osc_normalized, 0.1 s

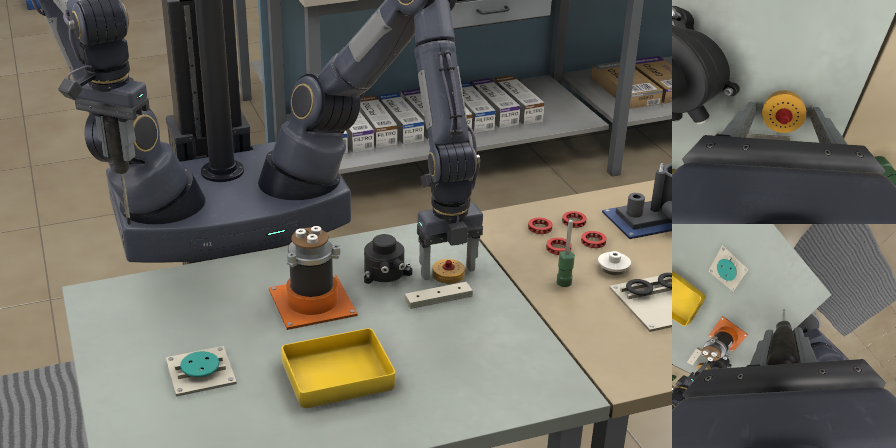R 338 -233 326, 0 0 -100, -67 -74 0, 29. L 406 331 16, 0 0 -100, 0 100 0, 79. Base. Camera 1968 -352 1146, -82 24 -52, 30 95 -2

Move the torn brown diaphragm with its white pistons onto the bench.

[0.000, 0.000, 0.000, 0.000, 0.000, 0.000, 0.66, 0.001, -0.032, 0.088, 0.000, 0.000, 0.000, -0.52, 0.000, 0.000, 0.000]
